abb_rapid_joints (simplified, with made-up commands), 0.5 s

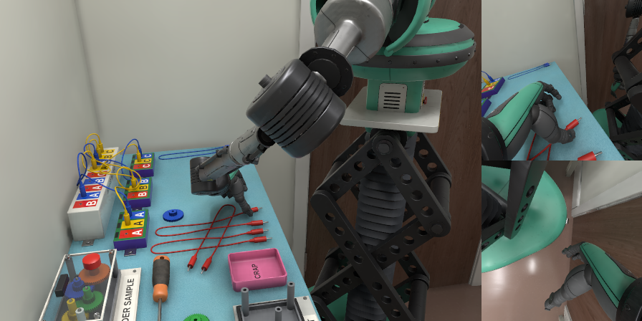R joints -3 21 -68 34 20 -20 51, -22 -270 450, -68 -6 -73, 73 -6 -68, 96, tips 15 -12 123, 21 106 124, 4 106 125, -13 107 122, -28 104 102. L joints 7 73 -50 106 131 -39 -71, 263 191 824, -28 -41 -87, -53 82 -21, 48, tips 15 -4 124, 15 -90 124, 6 -43 74, -10 -40 66, -21 -39 59. Torso joints 349. Base. Camera -103 953 1319, 40 -81 -42, -90 -43 -3
T_ROB_R: MoveAbsJ [-3.2,21.3,-68.4,34.1,20.1,-19.9,50.9], v10, fine, tool0;
T_ROB_R: g_MoveTo 96.0;
T_ROB_R: Set_thumb [15.0,-12.1,123.0];
T_ROB_R: Set_index [21.1,105.7,124.2];
T_ROB_R: Set_middle [4.0,106.4,125.3];
T_ROB_R: Set_ring [-12.5,106.7,121.6];
T_ROB_R: Set_little [-28.2,104.4,102.2];
T_ROB_L: MoveAbsJ [6.8,72.5,-49.9,105.6,131.0,-38.8,-71.1], v10, fine, tool0;
T_ROB_L: g_MoveTo 47.6;
T_ROB_L: Set_thumb [14.8,-3.8,123.6];
T_ROB_L: Set_index [15.1,-89.6,123.7];
T_ROB_L: Set_middle [6.2,-43.3,73.8];
T_ROB_L: Set_ring [-9.7,-40.2,66.1];
T_ROB_L: Set_little [-21.0,-39.2,59.3];
Set_torso [349.2];
Set_base [0.0,0.0,0.0];

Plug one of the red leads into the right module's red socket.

T_ROB_R: MoveAbsJ [-3.3,21.3,-68.4,34.2,20.0,-19.9,50.9], v10, fine, tool0;
T_ROB_R: Set_thumb [14.9,-12.0,123.1];
T_ROB_R: Set_index [21.1,105.6,124.3];
T_ROB_R: Set_middle [3.9,106.3,125.3];
T_ROB_R: Set_ring [-12.6,106.7,121.6];
T_ROB_L: MoveAbsJ [5.3,72.6,-49.4,104.9,132.5,-38.9,-73.6], v20, fine, tool0;
T_ROB_L: g_MoveTo 39.2;
T_ROB_L: Set_thumb [14.6,-9.0,116.6];
T_ROB_L: Set_index [15.2,-82.9,115.4];
T_ROB_L: Set_middle [6.3,-43.3,73.9];
T_ROB_L: Set_ring [-9.8,-40.2,66.0];
T_ROB_L: Set_little [-21.2,-39.3,58.7];
Set_base [0.1,-0.1,0.0];
